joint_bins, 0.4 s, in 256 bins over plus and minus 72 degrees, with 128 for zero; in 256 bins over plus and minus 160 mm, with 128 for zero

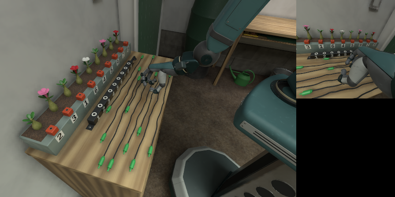R joints -36 21 141 -31 47, 418 301 949, 0 54 -84, 100 0 1, 10, tips 18 29 106, 18 65 107, 6 43 74. Torso joints 657. Base. Camera 112 580 1335, 50 -47 -72, -64 -77 6

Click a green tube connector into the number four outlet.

112 143 124 117 128 28 128 128 128 128 128 128 128 128 128 128 128 128 128
